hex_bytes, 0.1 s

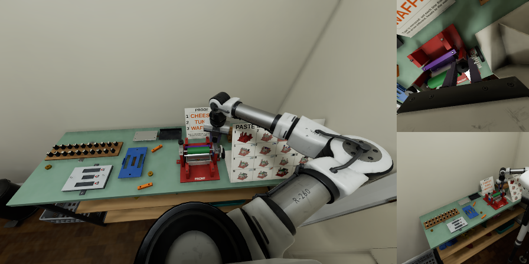R 83 512 425, 1 100 3, 98 0 -22, 25. Base. Camera 657, 0 73 68, 100 0 0

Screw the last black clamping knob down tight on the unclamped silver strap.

800800800800800800D89800800800
